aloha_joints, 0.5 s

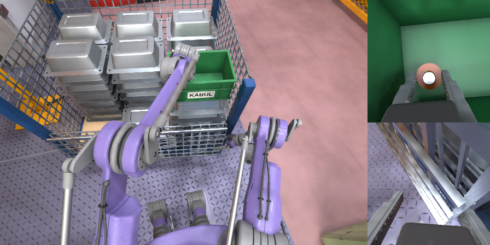R joints 31 82 163 46 84 -77, 400 -318 383, 32 56 -76, 68 -70 -23, 80. L joints -29 44 98 -12 62 22, 606 -149 770, 33 -6 -94, -17 -99 0, 40. Torso joints 187. Camera 26 -15 1445, 47 -11 -88, -23 -97 0
[-0.499, 0.766, 1.703, -0.215, 1.081, 0.381, 0.49, 0.545, 1.427, 2.849, 0.802, 1.474, -1.340, 1.00, 0.187]

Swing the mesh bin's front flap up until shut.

[-0.510, 0.695, 1.660, -0.220, 1.083, 0.394, 0.49, 0.545, 1.427, 2.849, 0.802, 1.474, -1.340, 1.00, 0.187]
